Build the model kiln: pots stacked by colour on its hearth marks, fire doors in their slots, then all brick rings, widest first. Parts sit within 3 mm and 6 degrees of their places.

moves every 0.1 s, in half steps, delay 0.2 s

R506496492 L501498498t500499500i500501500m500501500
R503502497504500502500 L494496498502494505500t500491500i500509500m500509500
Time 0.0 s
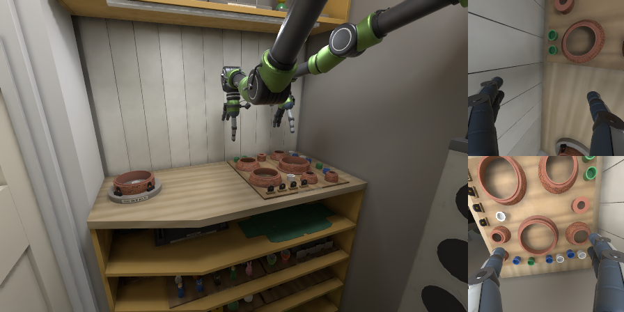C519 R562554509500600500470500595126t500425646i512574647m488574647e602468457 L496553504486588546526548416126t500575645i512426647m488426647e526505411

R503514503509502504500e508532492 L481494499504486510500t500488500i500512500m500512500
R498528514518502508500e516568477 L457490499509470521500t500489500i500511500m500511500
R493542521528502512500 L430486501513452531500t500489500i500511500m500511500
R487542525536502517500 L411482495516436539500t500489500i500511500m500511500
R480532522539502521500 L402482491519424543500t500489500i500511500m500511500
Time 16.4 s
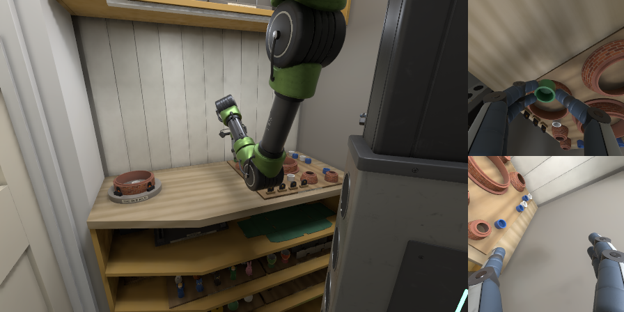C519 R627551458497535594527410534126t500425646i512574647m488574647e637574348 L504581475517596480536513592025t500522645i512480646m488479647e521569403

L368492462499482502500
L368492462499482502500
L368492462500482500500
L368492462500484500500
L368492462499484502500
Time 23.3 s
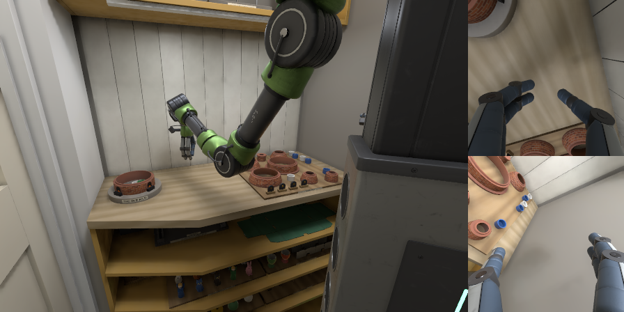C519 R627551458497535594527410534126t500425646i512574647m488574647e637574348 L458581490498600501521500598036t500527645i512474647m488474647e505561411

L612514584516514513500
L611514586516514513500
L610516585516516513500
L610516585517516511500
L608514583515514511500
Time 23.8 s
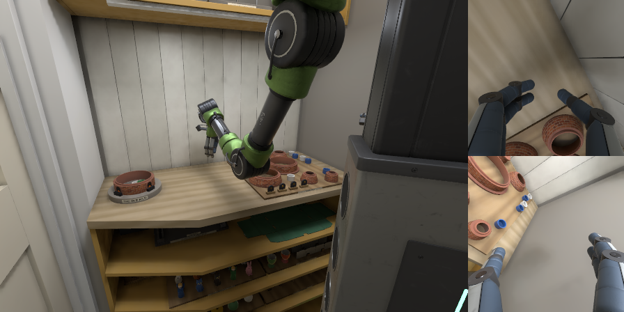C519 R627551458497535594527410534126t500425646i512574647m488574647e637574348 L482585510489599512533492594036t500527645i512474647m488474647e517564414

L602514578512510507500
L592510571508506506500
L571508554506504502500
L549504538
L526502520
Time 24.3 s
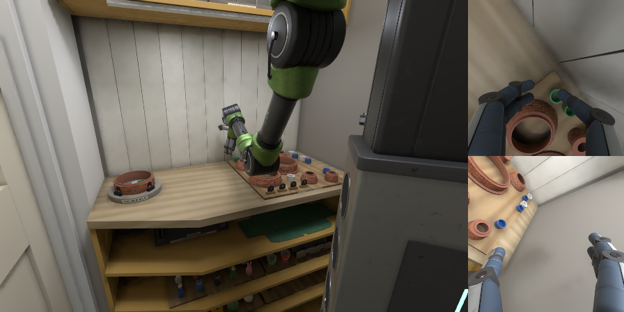C519 R627551458497535594527410534126t500425646i512574647m488574647e637574348 L501588526484597520540487591036t500527645i512474647m488474647e524562419

hold
hold
L502496496
hold
Lt500503500i500497500m500497500
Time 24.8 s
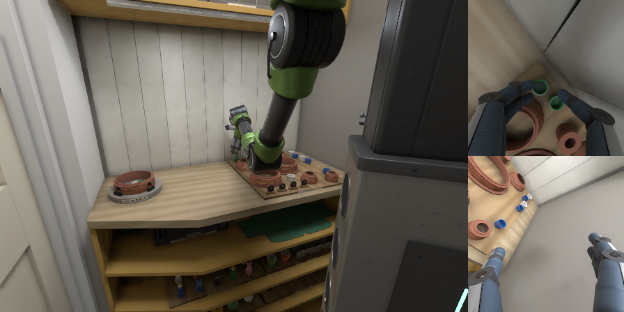C519 R627551458497535594527410534126t500425646i512574647m488574647e637574348 L506589530485596521540486590036t500527645i512474647m488474647e525562420

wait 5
L499516493
L496532490
L496542490
L499538493
L502532496
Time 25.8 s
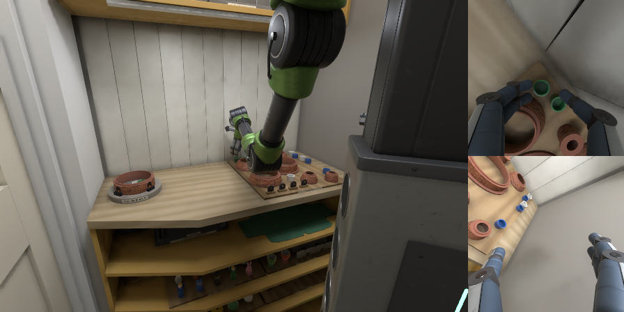C519 R627551458497535594527410534126t500425646i512574647m488574647e637574348 L505593529485596521540486590042t500530645i512471647m488471647e525563419

L502524496
L501512498
L501504498
hold
hold
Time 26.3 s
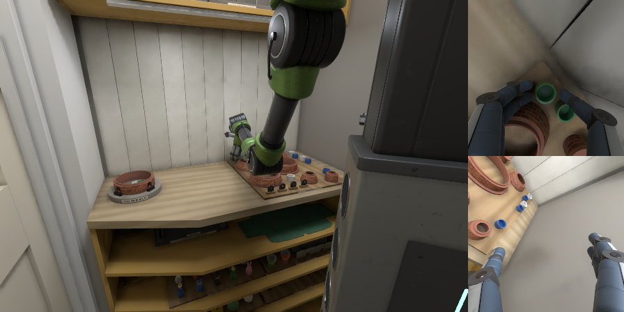C519 R627551458497535594527410534126t500425646i512574647m488574647e637574348 L505599528485596521540486590042t500530645i512471647m488471647e526563417

hold
Lt500492500i500508500m500506500
Lt500490500i500510500
Lt500495500i500505500
Lt500495500i500505500m500506500
Lt500499500i500501500m500501500
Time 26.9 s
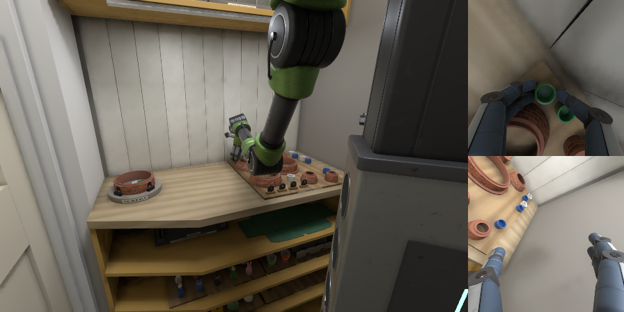C519 R627551458497535594527410534126t500425646i512574647m488574647e637574348 L505599528485596521540486590028t500522645i512478647m488476647e526563417

Lt500495499i500504499m500503499
Lt500493497i500505498m500505498
hold
L501490498t500493498i500506498m500506498
L501478498t500494499
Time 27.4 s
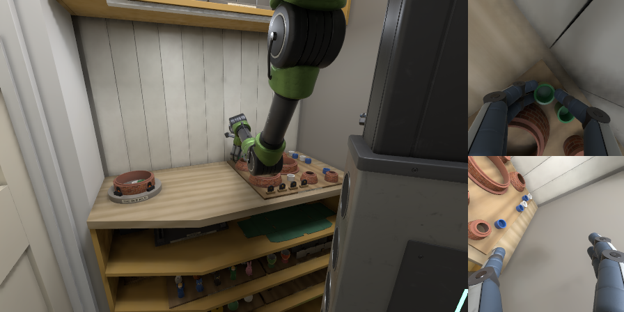C519 R627551458497535594527410534126t500425646i512574647m488574647e637574348 L505599528485596521540486590025t500521645i512479646m488477647e526563417

L490464487
L469454470
L441454449
L417464430500502500500
L402472418500504500500
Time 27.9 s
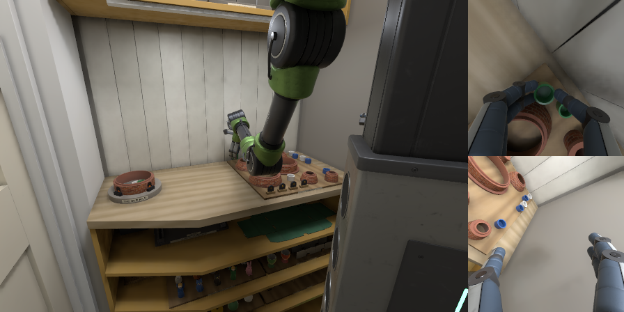C519 R627551458497535594527410534126t500425646i512574647m488574647e637574348 L501592525485596522540486590025t500521645i512480646m488477646e524564416

L397478411
L395480408500506500500
L395482408498506499500
L395482410497506501500
L395480410499506502500
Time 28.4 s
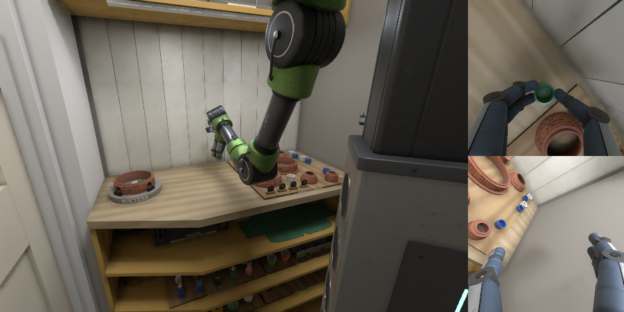C519 R627551458497535594527410534126t500425646i512574647m488574647e637574348 L478587506486596522544486589025t500521645i512480646m488477646e517567407

L395480410500506500500
L395480410500506500500
L395480410500506500500
L395480410499506502500
L395480410498506499500
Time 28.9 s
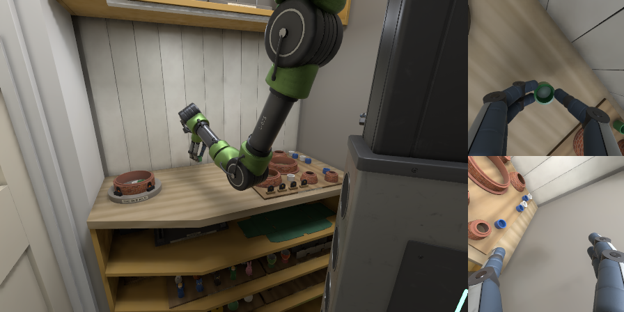C519 R627551458497535594527410534126t500425646i512574647m488574647e637574348 L455584487487596523548486587025t500521645i512480646m488477646e509567401

L395480410498506499500
L395482410498506499500
L395480410499506502500
L395480408
L395480408500504500500
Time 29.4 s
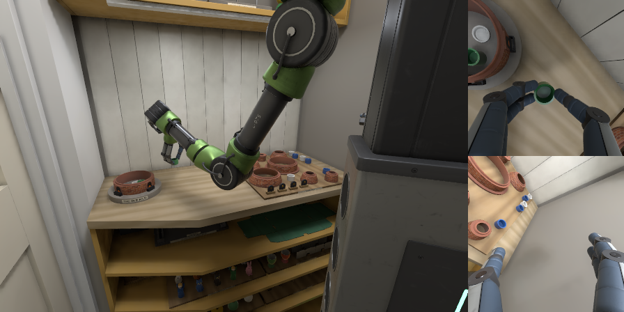C519 R627551458497535594527410534126t500425646i512574647m488574647e637574348 L430580466488597523552486584025t500521645i512480646m488477646e496563398

L400486412500504500500
L408496420
L429510437
L454520459
L478522480
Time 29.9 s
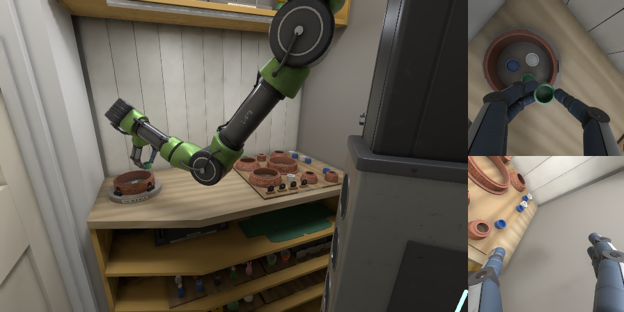C519 R627551458497535594527410534126t500425646i512574647m488574647e637574348 L411578450489597524554486583025t500521645i512480646m488477646e483557393

hold
hold
hold
L502498496
hold
hold
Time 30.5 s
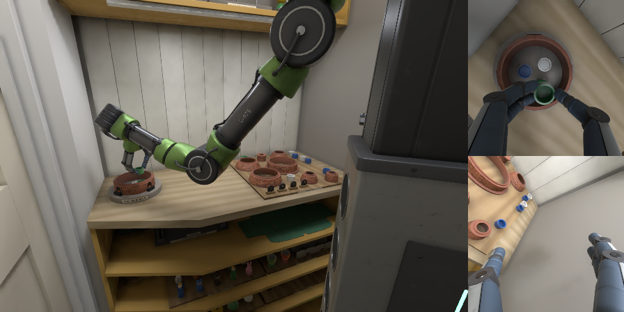C519 R627551458497535594527410534126t500425646i512574647m488574647e637574348 L408581448488597523554486583025t500521645i512480646m488477646e482556392

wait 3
L504514500498500499500
L505530498496500498500
L505540498
L503538497
L503530499
L503522499
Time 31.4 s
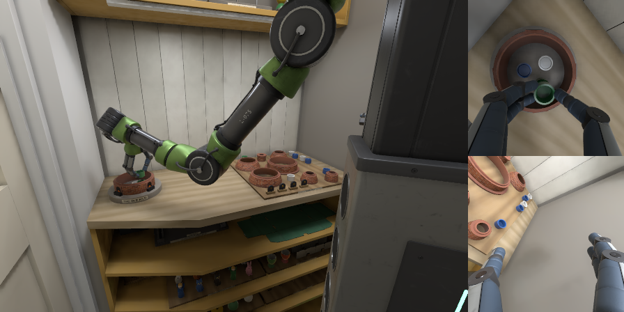C519 R627551458497535594527410534126t500425646i512574647m488574647e637574348 L408587448489597522554488583025t500521645i512480646m488477646e483557392

L501512498
hold
hold
Lt500493498i500505499m500505499
hold
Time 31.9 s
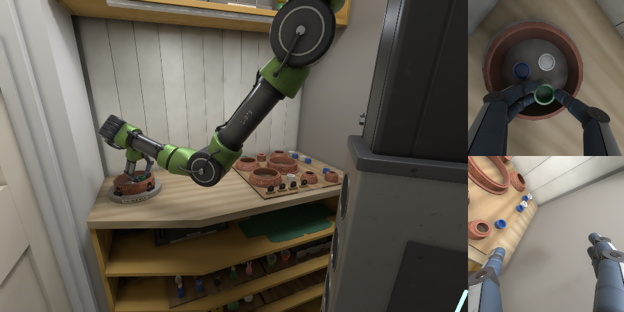C519 R627551458497535594527410534126t500425646i512574647m488574647e637574348 L408591448489597522554488583025t500521645i512480646m488477646e484557392

Lt500495498i500503499m500504499
Lt500498500i500501500m500501500
Lt500501500i500499500m500499500
Lt500502500i500498500m500498500
Lt500503500i500497500m500497500
Lt500504500i500496500m500496500
Lt500507500i500494500m500495500
Lm500497500
hold
Li500498500
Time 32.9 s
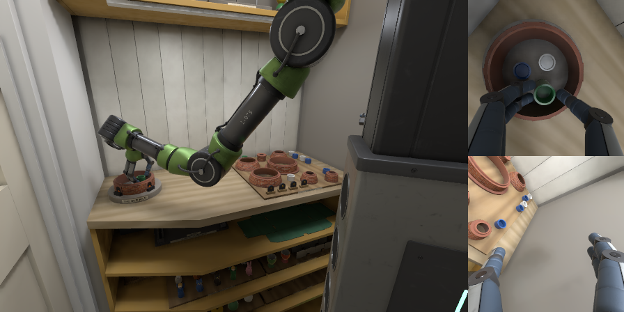C519 R627551458497535594527410534126t500425646i512574647m488574647e637574348 L408591448489597522554488583037t500527645i512474647m488472647e484557392

L501494498
L501478498
L503456499501500503500
L513430505505504515500
L530414517509508530500
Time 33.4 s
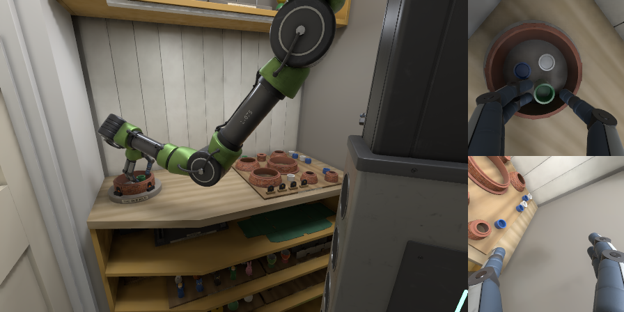C519 R627551458497535594527410534126t500425646i512574647m488574647e637574348 L408588448489597522554488583041t500530645i512471647m488471647e484557392

L562422539510522548500
L588440559506536559500
L602468571498550566500
L600490572491560568500
L593506567486566568500
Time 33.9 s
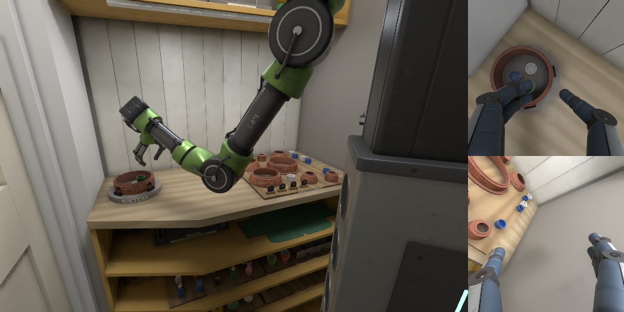C519 R627551458498535594527410534126t500425646i512574647m488574647e637574348 L421573458462587531570506571042t500530645i512471647m488471647e497565393

L587512561483568567500
L585512560480570563500
L585512560476572562500
L585512562475574559500
L584512559474576556500
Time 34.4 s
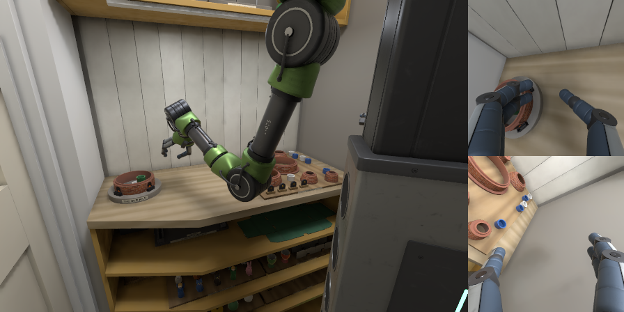C519 R627551458497535594527410534126t500425646i512574647m488574647e637574348 L440575473442567546581552527042t500530645i512471647m488471647e514571392

L581510560473576554500
L581512560471576553500
L581510560471578553500
L581512560470578550500
L581510560468578550500
